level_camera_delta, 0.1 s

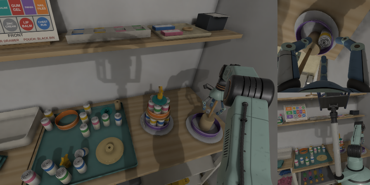R 463 597 582, -6 99 -8, 100 6 1, 72, tips 0 -44 147, 38 22 147, -38 22 147. Base. Camera 730, 0 63 78, 100 0 0

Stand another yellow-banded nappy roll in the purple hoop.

R500451500500500500501t500500500i501500500m499500500
